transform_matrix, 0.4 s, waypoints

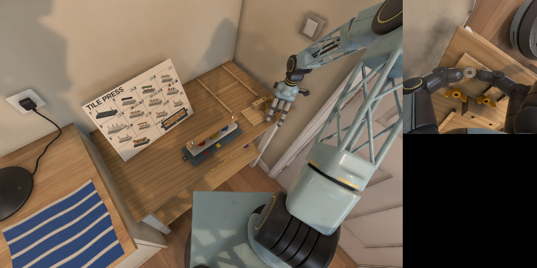R 700 -195 811, -1 1 -100, -92 39 1, 22, tips 0 -24 157, 30 124 157, 0 21 160, -30 123 159. Base. Head 1 59. Camera 8 205 1647, 52 1 -85, 2 -100 0
matrix: -0.385 -0.923 -0.014 0.700 -0.923 0.385 0.005 -0.195 0.001 0.015 -1.000 0.811; gripper: 0.022; thumb: 0.000 -0.024 0.157; index: 0.030 0.124 0.157; middle: 0.000 0.021 0.160; ring: -0.030 0.123 0.159
base: 0.000 0.000 0.000
head: 0.023 1.023

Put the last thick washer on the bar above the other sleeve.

matrix: -0.385 -0.923 -0.016 0.700 -0.923 0.385 0.006 -0.195 0.001 0.017 -1.000 0.811; gripper: 0.012; thumb: 0.000 -0.019 0.158; middle: 0.000 0.017 0.160; ring: -0.030 0.125 0.156
head: 0.022 1.025
